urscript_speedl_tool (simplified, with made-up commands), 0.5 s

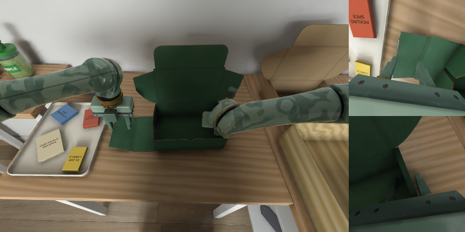R 154 463 339, 12 82 56, 99 -5 -14, 42. L -187 442 309, -7 100 -2, 100 7 5, 50. Base. Head 0 52. Camera 491, 0 78 62, 100 0 0

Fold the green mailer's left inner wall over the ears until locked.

right: speedl(in_tool([0.000, 0.000, 0.000, 0.00, 0.00, 0.00]), a=5)
right: rq_move(158)
left: speedl(in_tool([0.003, -0.009, 0.023, -1.04, 0.02, 0.01]), a=5)
left: rq_move(162)
set_base([0.000, 0.000, 0.000])
set_head([0.00, 0.00])
